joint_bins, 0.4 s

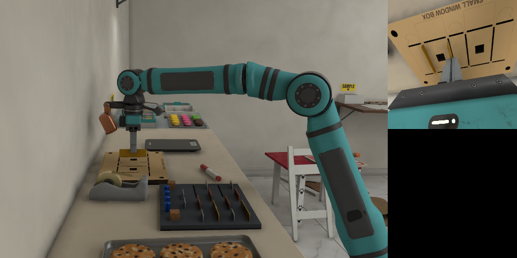R joints 45 18 76 0 85 -27, 620 -552 64, 0 0 -100, 31 95 0, 2. Base. Camera 999 682 404, -43 -88 -20, -90 43 3

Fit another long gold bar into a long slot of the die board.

128 128 135 128 121 128 0 128 128 128
